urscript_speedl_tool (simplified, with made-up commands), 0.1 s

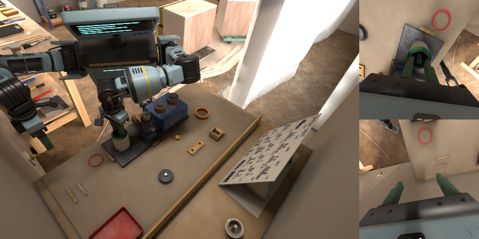R -452 603 437, 0 100 -1, 74 -1 -68, 86. L -225 679 549, 1 100 -1, -84 1 54, 27. Base. Camera 835, 4 74 67, 100 -5 0

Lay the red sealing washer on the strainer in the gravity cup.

right: speedl(in_tool([0.052, 0.025, 0.078, 0.00, 0.00, 0.00]), a=5)
right: rq_move(57)
left: speedl(in_tool([-0.002, -0.086, -0.101, 0.00, 0.00, -0.35]), a=5)
left: rq_move(181)
set_base([0.000, 0.000, 0.00])
